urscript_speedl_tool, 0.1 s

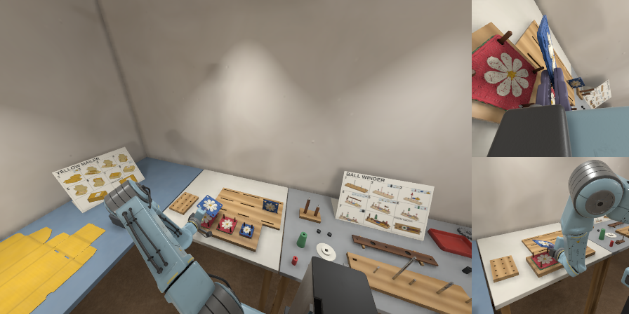R -172 701 612, 37 15 92, 38 -93 1, 6. Base. Camera 818, 0 50 87, 100 0 0

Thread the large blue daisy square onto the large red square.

speedl(in_tool([0.028, -0.108, -0.071, -0.36, 0.14, -0.91]), a=5)
rq_move(255)
set_base([0.000, 0.000, 0.00])
